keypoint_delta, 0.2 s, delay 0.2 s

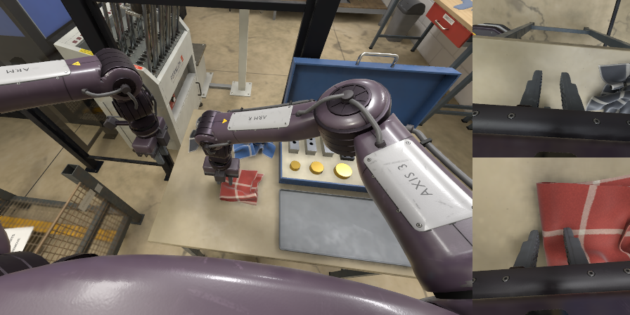R -41 631 327, 4 100 -1, 99 -4 -12, 33. L -231 506 348, 0 100 0, 13 0 99, 24. Base. Head 7 56. Camera 647, 0 83 56, 100 0 0

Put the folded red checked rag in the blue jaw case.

R508500499533498496468501504 L500500500 B500500500
